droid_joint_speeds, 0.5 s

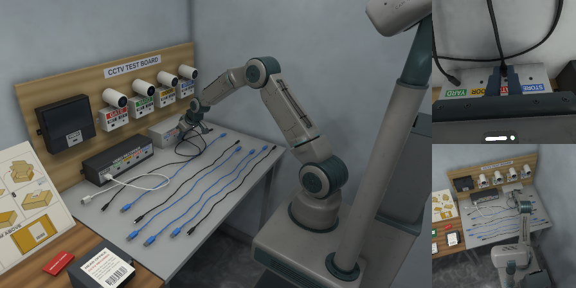R joints 15 43 7 88 5 19 -17, 739 -103 47, 51 1 -86, -2 100 -1, 10. Torso joints 421. Base. Camera -84 785 717, 49 -71 -51, -81 -59 3

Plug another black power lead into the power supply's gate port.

[-0.04, 0.08, -0.03, -0.17, -0.01, 0.09, 0.03, 1.00, 0.000, 0.000, 0.000, 0.000]
